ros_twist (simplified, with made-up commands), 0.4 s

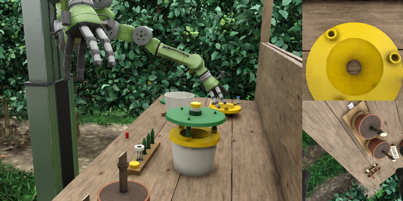R 343 -655 353, 19 -32 -93, 76 -55 34, 126, tips 18 -74 147, 18 74 147, -18 74 147, -18 -74 147. L 731 196 72, 62 -8 -78, -13 -99 0, 126, tips 18 98 129, 18 -99 131, -18 -99 131, -18 99 131. Base. Camera 610 -1312 453, -17 95 -25, 98 17 0

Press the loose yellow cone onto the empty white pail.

right_twist: {linear: {x: 0.001, y: 0.000, z: 0.000}, angular: {x: 0.00, y: 0.00, z: 0.00}}
right_gripper: {position: 0.126}
right_thumb: {thumb_x: 0.000, thumb_y: 0.000, thumb_z: 0.000}
right_index: {index_x: 0.000, index_y: 0.000, index_z: 0.000}
right_middle: {middle_x: 0.000, middle_y: 0.000, middle_z: 0.000}
right_ring: {ring_x: 0.000, ring_y: 0.000, ring_z: 0.000}
left_twist: {linear: {x: 0.005, y: -0.006, z: -0.097}, angular: {x: 0.01, y: -0.01, z: -0.02}}
left_gripper: {position: 0.126}
left_thumb: {thumb_x: 0.000, thumb_y: 0.000, thumb_z: 0.000}
left_index: {index_x: 0.000, index_y: 0.000, index_z: 0.000}
left_middle: {middle_x: 0.000, middle_y: 0.000, middle_z: 0.000}
left_ring: {ring_x: 0.000, ring_y: 0.000, ring_z: 0.000}
cmd_vel: {linear: {x: 0.000, y: 0.000}, angular: {z: 0.000}}
